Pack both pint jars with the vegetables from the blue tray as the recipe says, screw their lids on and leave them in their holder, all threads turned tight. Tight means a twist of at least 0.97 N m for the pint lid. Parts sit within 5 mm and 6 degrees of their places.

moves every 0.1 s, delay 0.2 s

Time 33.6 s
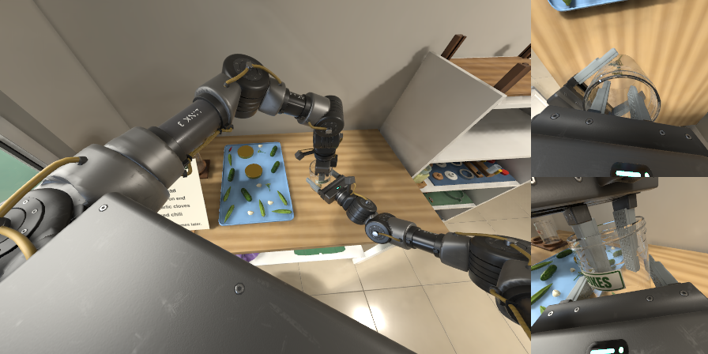C553 R558645366448514584582481554083e625596269 L563643359520598503527491596032e493549352 E526553

L497484499e494485503
L493467499499501499500e489473504
L489457499499502500500
L483458501499504501500
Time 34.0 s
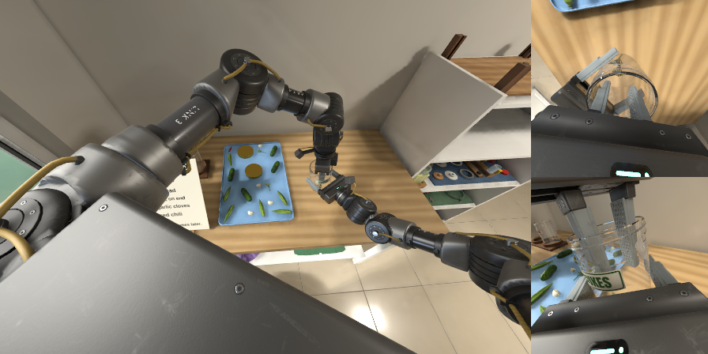C553 R558644365448514584582481554083e625596269 L562638359520598503527491596032e492547352 E526553

L467473509500513502500
L450493517500523503500
L440512522499530505500
R499500501 L438524522500533506504e467502510
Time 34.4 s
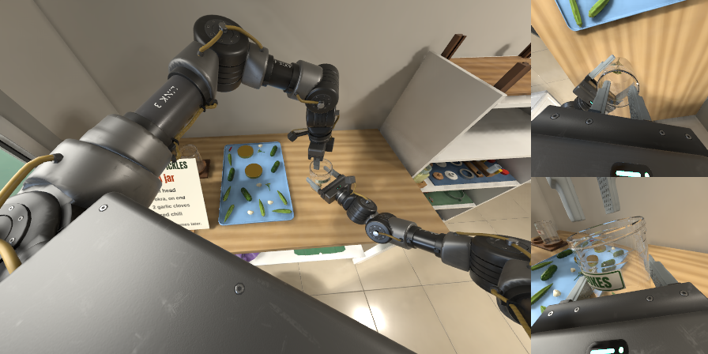C553 R558644366448514584582481554083e625596270 L552625362519598500540492591032e483535355 E526553

L442536518501535506500e477506507
L447543513503535506500e483514506
L452550509505534507500e486526506
L457553507506532506500e487535505
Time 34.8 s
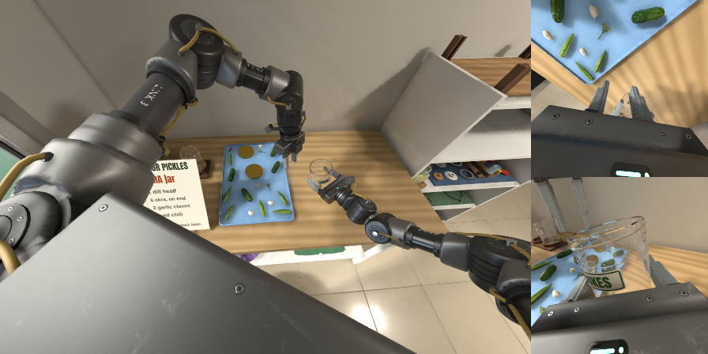C553 R558645366448514584582481554083e626596269 L528637369510599494577496563036e470536359 E526553

Re501501500 L466553506505525504500e490538503
L476549504504518503500e494537501
L489539502502509502500e498536499
L496531499501503501500e501530498
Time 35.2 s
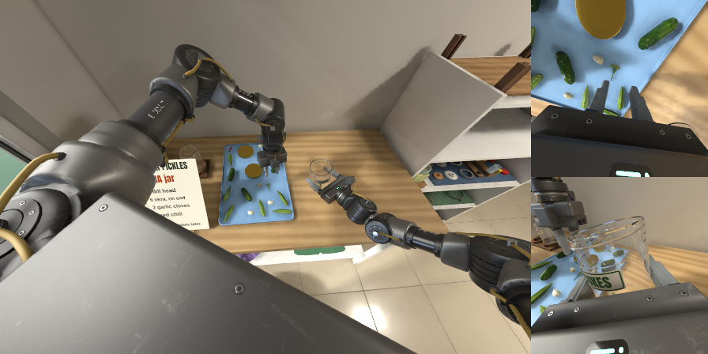C553 R558644365448514584582481554083e626596269 L512658373501600498596499527036e464548361 E526553

L500518499
hold
hold
hold
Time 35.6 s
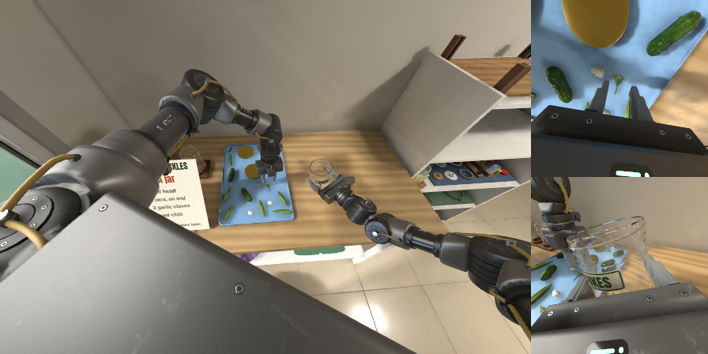C553 R558645366448514584582481554083e625596269 L510669373500600499597500522036e464560360 E526553

hold
L500509500
L500518499500501499500
L499522499
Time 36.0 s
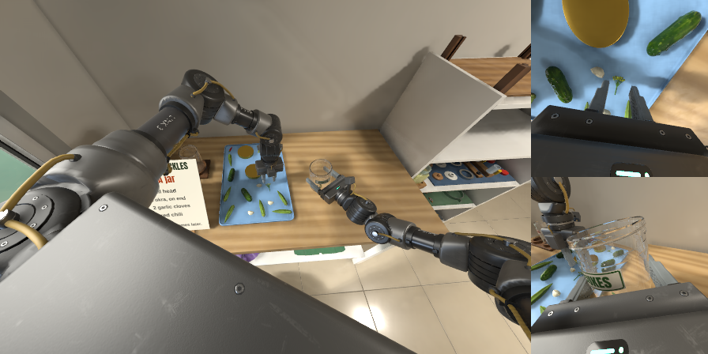C553 R558645366448514584582481554083e625596269 L510669373500600500597500522036e464560360 E526553

L499518500
L500512500
L500506499501500500483
hold
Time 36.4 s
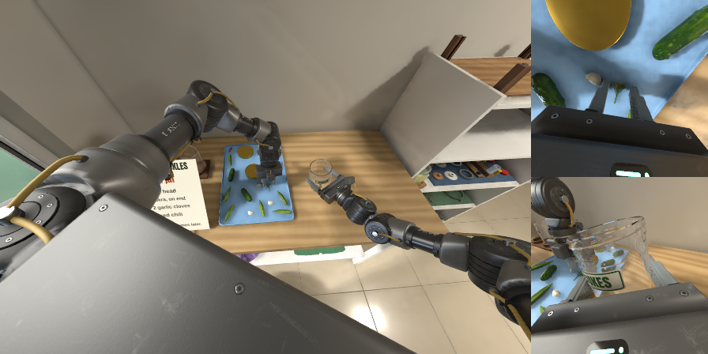C553 R558645365448514584582481554083e625596269 L510677373501600499598500522036e465566359 E526553

hold
hold
hold
hold
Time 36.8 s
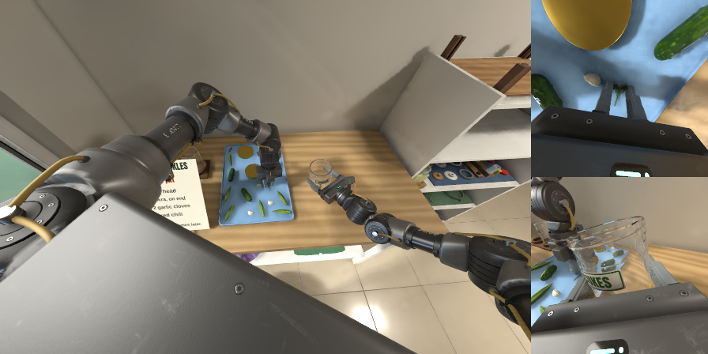C553 R558645366448514584582481554083e625596269 L510678373501600500598499522023e465567359 E526553

L500497500
L500483499
L502465499
L509450497500500499500e495462505
L518445495500500498500
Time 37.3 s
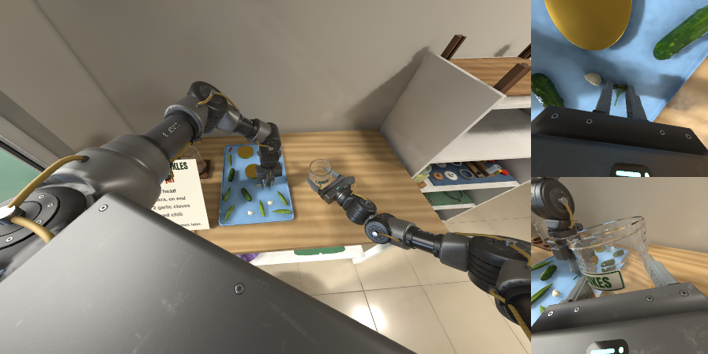C553 R558645366448514584582481554083e625596269 L510676373501600500598499522023e464566360 E526553

L530444491500500497500
L541446488500500495500
L548448487500500494500
L550449487501500494500
